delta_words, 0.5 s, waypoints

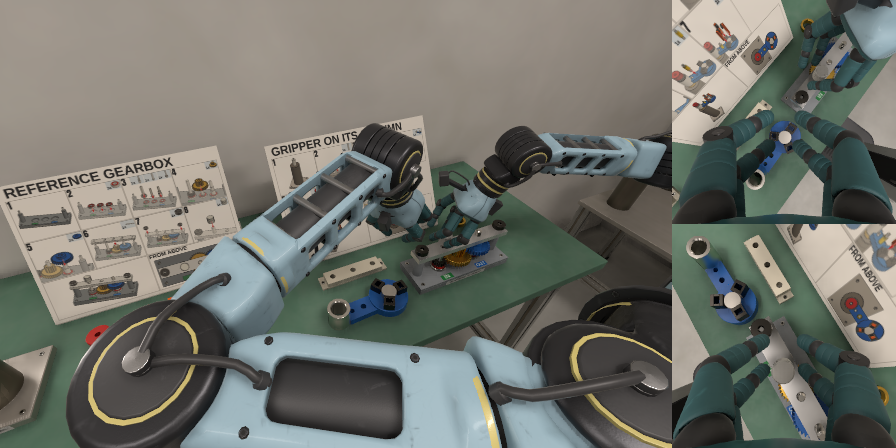R 216 461 495, -45 89 6, 14 0 99, 27, tips 19 -22 131, 19 21 131, -19 24 131, -19 -24 131. L 110 381 429, 24 88 42, 86 0 -50, 20, tips 18 18 131, 19 -18 131, -19 -17 131, -19 18 131. Base. Camera 588, -2 66 75, 100 3 0

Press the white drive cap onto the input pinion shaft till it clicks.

R right 1 up 19 near 2 tipaway 0 open 9t500497500i500504501m500502500r500499500 L right 0 tipaway 0 close 1i500500500m500500500r500501499 B500500500
